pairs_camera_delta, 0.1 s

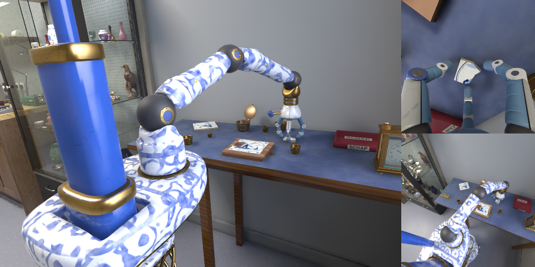R 398 15 1085, 8 95 32, 41 -32 86, 66, tips 0 -41 146, 35 20 147, -36 21 147. Base. Camera 399, -8 -95 -31

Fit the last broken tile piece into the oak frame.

position x=+0 y=+1 z=+1 grip=+1 thumb thumb_x=+0 thumb_y=+0 thumb_z=+0 index index_x=-1 index_y=-1 index_z=+0 middle middle_x=+0 middle_y=+0 middle_z=+0
